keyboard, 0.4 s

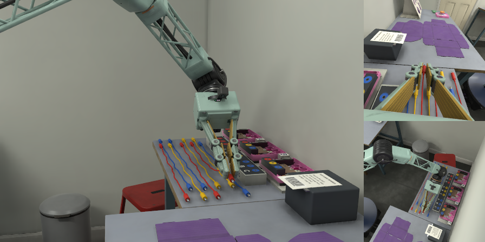R 118 319 904, 11 57 -81, -99 1 -12, 10. Base. Camera 385, 0 21 98, 100 0 0

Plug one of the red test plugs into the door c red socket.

> a2 r64 w8 i19 e18 l2 x10
